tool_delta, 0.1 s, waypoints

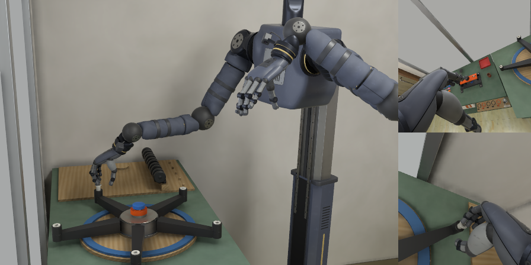R -345 688 1766, -1 100 0, -99 -1 12, 35, tips 15 21 124, 21 72 125, 4 72 125, -13 73 121, -28 74 109. L 159 287 1290, 0 100 0, 86 0 52, 96, tips 15 12 123, 21 -106 124, 4 -106 125, -13 -107 122, -28 -104 102. Base. Camera 796, 0 27 96, 100 -2 0

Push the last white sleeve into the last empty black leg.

R500496526501500500501t500499500i500500500m500501500r500499500l500500500 L501499500500500500500t500500500 B500500500
